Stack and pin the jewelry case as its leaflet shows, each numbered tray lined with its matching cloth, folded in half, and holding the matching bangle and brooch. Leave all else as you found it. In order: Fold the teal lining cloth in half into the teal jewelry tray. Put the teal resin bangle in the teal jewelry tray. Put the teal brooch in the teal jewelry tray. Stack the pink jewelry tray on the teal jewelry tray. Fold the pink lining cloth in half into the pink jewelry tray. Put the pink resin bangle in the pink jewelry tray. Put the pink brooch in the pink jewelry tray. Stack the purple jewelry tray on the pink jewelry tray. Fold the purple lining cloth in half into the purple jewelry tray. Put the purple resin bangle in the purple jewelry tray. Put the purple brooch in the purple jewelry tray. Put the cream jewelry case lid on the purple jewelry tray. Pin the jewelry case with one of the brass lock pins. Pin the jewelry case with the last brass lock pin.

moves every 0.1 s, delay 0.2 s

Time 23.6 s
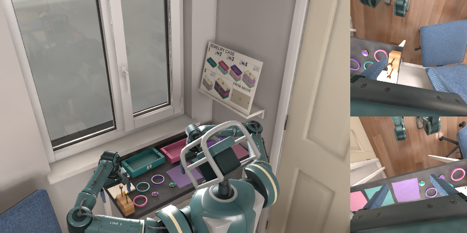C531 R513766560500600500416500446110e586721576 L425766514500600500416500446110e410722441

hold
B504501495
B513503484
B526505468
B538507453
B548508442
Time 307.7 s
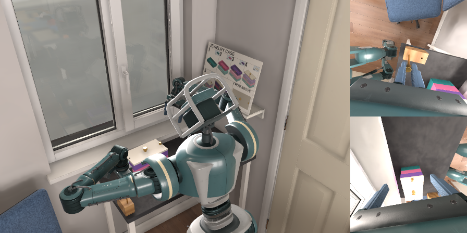C531 R486748650481597482569500427110e562708624 L431768531501600500443500582015e399716462

L500478504
Re499500500 L499482509499500501500e497492514
L499485515
L499487520
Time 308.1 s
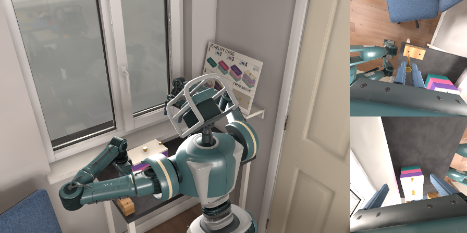C531 R486748650481597482569500427110e562708624 L431759533500600500443500582015e398713466

L499488521
L499488521
L500488521
L500488521
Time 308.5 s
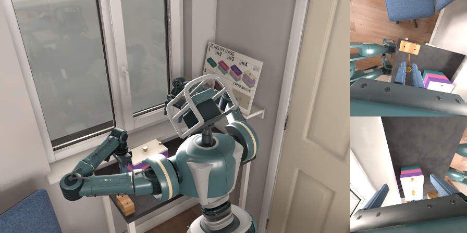C531 R486748650481597482569500427110e562708624 L431753541500600499443501582015e396712476

L499488521
L498490522
L499493523
L499497524
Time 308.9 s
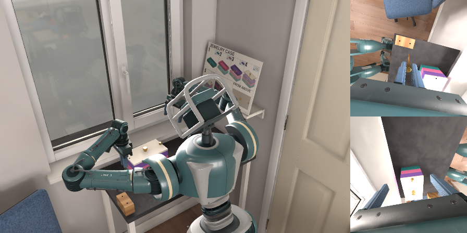C531 R486748650481597482569500427110e562708624 L431748551500600499443501582015e396710486

L499499524
L499499524
L499499524
L499499524
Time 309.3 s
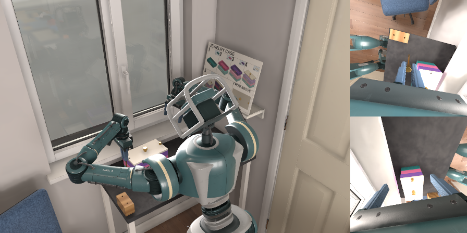C531 R486748650481597482569500427110e562708624 L430747561500600499443501582015e397709496

L499499524
L499499524
L498499524
L498499524
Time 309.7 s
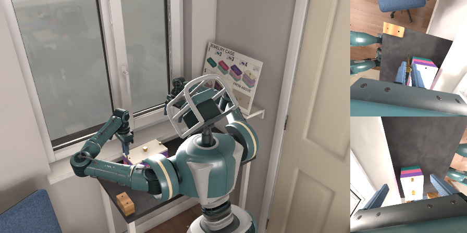C531 R486748650481597482569500427110e562708624 L430747572500600499443501582015e399709505

L499499524e508495521
L499499525e508494519
L499499525501500501500
L499499524
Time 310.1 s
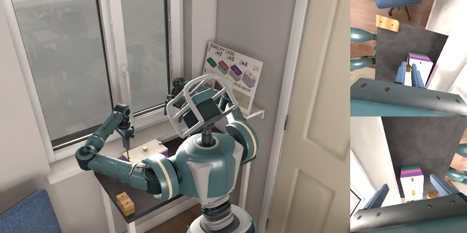C531 R486748650481597482569500427110e562708624 L429747582500600499443501582015e402707514

L499499524
L498501524
L498503523
L498506518
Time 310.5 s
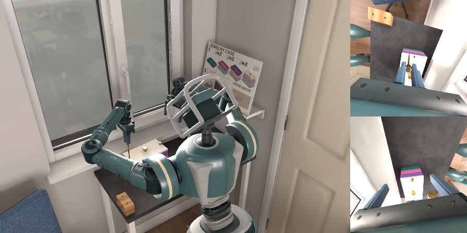C531 R486748650481597482569500427110e562708624 L429747593500600500443500582015e407707523

L499508513
L499507507
L500505503
hold
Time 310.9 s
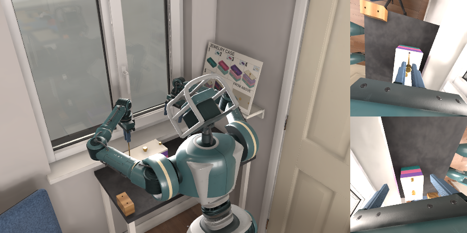C531 R486748650481597482569500427110e562708624 L428750599500600500443500582015e409708527

hold
hold
L499500499
L498501498
hold
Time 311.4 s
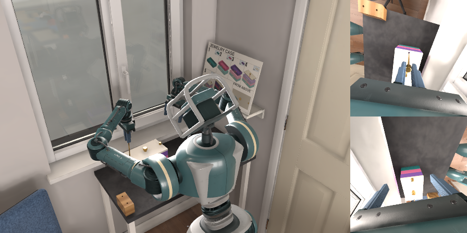C531 R486748650481597482569500427110e562708624 L428750599500600500443500582015e409708527

L499502499
L500503500
L500504500
L500504500
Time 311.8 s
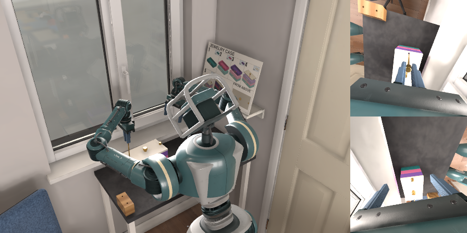C531 R486748650481597482569500427110e562708624 L428751599500600500443500582015e409709527

L500504500
L500504500
L500505500
L500506500
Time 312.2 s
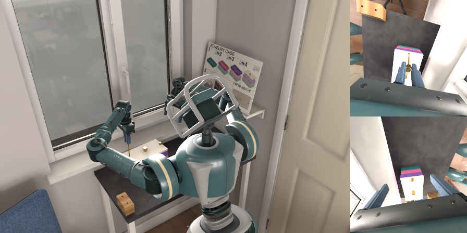C531 R486748650481597482569500427110e562708624 L428753599500600500443500582015e409710527

L500506500
L500505500
L500505500
L500505500
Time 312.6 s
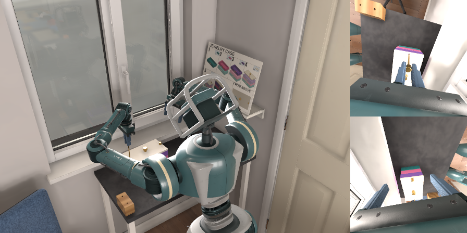C531 R486748650481597482569500427110e562708624 L428755599500600500443500582015e409711527

L500506500
L500506500
L500506499
L500506499
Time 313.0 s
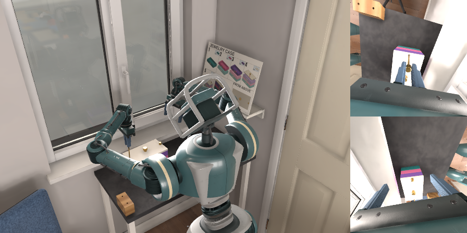C531 R486748650481597482569500427110e562708624 L428757599499600500443500582015e409712526

L500505500
L500505501
L500505500
L500506500
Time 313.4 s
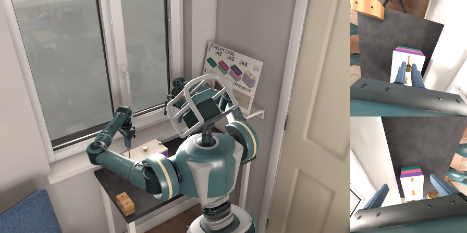C531 R486748650481597482569500427110e562708624 L428760599500600500443500582015e408714526

L500506500
L500506500
L500505500
L500505500
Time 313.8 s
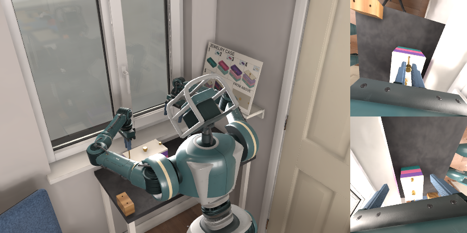C531 R486748650481597482569500427110e562708624 L428763599500600500443500582015e408715526

L500506500
L500506500e500498501
L500505500e500497501
L500504500e500501500
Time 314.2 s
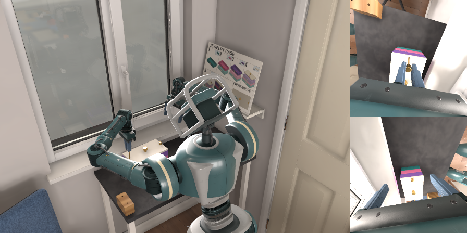C531 R486748650481597482569500427110e562708624 L428765599500600500443500582015e408715526

L500505500
L500506500
L500506500
L500506500
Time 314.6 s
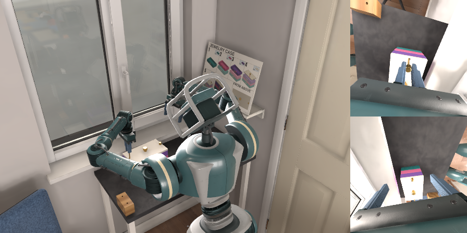C531 R486748650481597482569500427110e562708624 L428768599500600500443500582015e408716526

L500506500
L500506500
L500505500
L500505500
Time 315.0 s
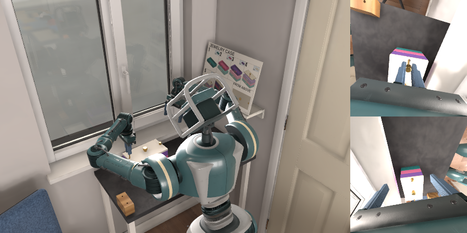C531 R486748650481597482569500427110e562708624 L428770599500600500443500582015e408718526

L500505500
L500506500
L500506500
L500506500
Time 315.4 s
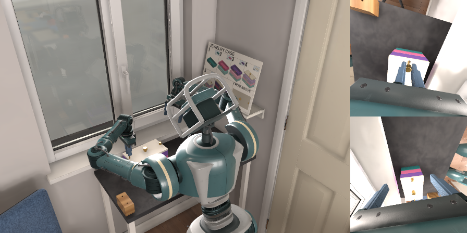C531 R486748650481597482569500427110e562708624 L428773599499600500443500582015e408719526

L501505500
L501505500
L500506500
L500506500
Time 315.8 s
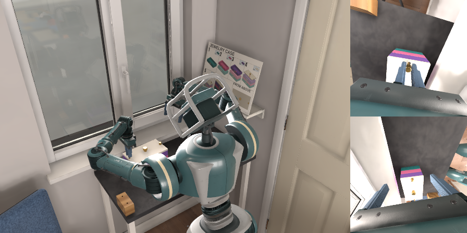C531 R486748650481597482569500427110e562708624 L428775599499600500443500582015e408720526

L500505500
L501504500
L501504500
L501504500
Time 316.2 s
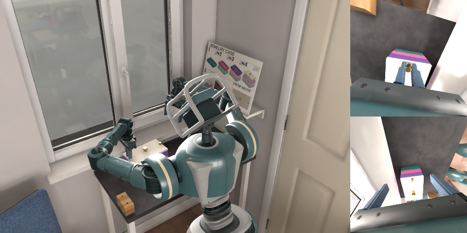C531 R486748650481597482569500427110e562708624 L427777599499600500443500582015e409721526

L500503500
L500503500
L500503500
L500502500
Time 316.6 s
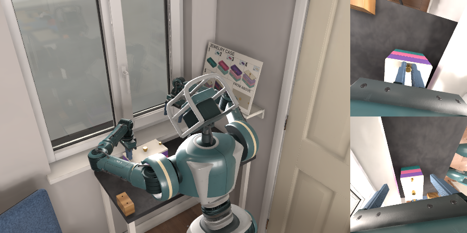C531 R486748650481597482569500427110e562708624 L428779599499600500443500582015e409722526

L500503500
hold
L500500500
hold
hold
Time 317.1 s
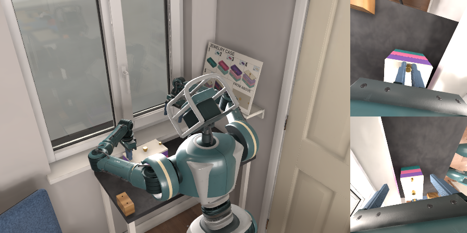C531 R486748650481597482569500427110e562708624 L428779599500600500443500582015e409722526

hold
hold
hold
L500500500500500500513
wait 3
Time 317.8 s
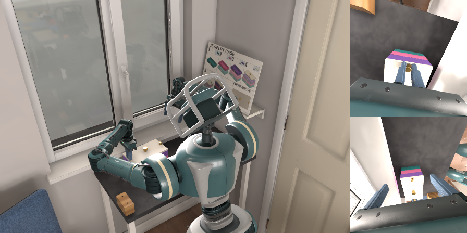C531 R486748650481597482569500427110e562708624 L428779599500600500443500582023e409722526

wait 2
L500499500
L500496500
L500488500
L499481499500500500508
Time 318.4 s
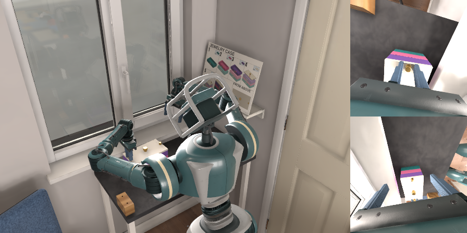C531 R486748650481597482569500427110e562708624 L428779599500600500443500582028e409722526

L497479497500500499500
L494481494501499498524
L490484490502498497500
L486487487502498496523
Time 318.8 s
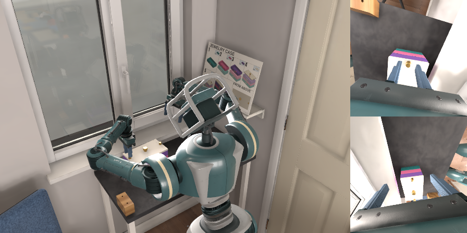C531 R486748650481597482569500427110e562708624 L426770597501600501442500582044e407718524

L485489485503497496500
L485490484503497496522
L484490484503497496500
L484491485503497496516
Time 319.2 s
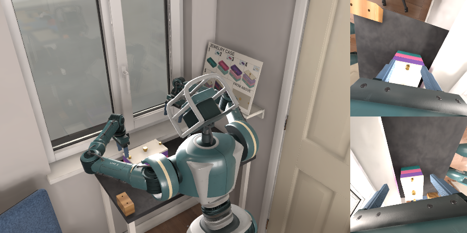C531 R486748650481597482569500427110e562708624 L420765591506600505439500579076e402718514

L484493485503497495500
L483495484503497495510
L483496484504497496500e493498475
L483496484504497496510
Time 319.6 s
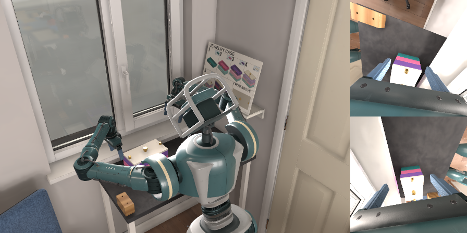C531 R486748650481597482569500427110e562708624 L413762584513599510436500576100e399718504

L484496484503498496500
L486497486503498496500
L490498491
L495500496501499499500
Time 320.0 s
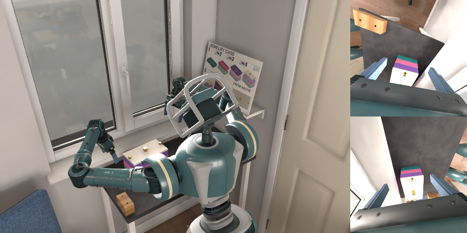C531 R486748650481597482569500427110e562708624 L406760578518597516433500574110e397718494

L499500499
hold
hold
hold
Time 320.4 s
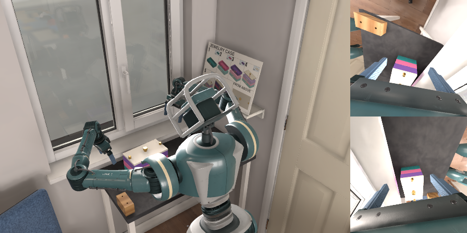C531 R486748650481597482569500427110e562708624 L405760576519597518432500573110e396718492

hold
hold
hold
hold
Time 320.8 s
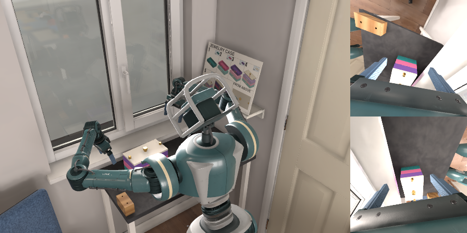C531 R486748650481597482569500427110e562708624 L405760576519597517432500573110e396718492

hold
hold
hold
hold
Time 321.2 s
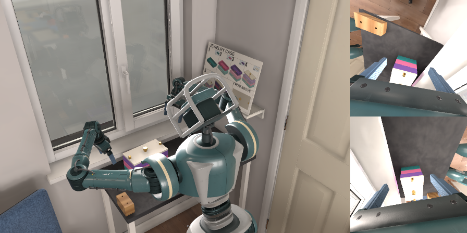C531 R486748650481597482569500427110e562708624 L405760577519597517432500573110e396718492

done
